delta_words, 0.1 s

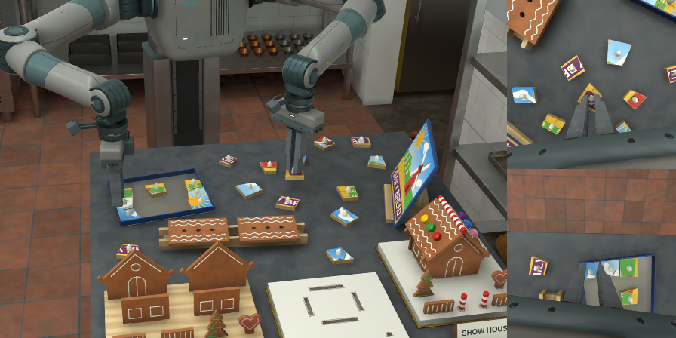R -289 982 1468, 0 100 0, -6 0 100, 22. L 133 977 1623, 0 100 0, -76 0 65, 11. Base. Camera 1048, 2 52 85, 100 -3 0

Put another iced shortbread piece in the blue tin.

R left 23 up 8 near 3 tipaway 0 L left 74 up 1 away 9 ccw 27 close 2 B500500500
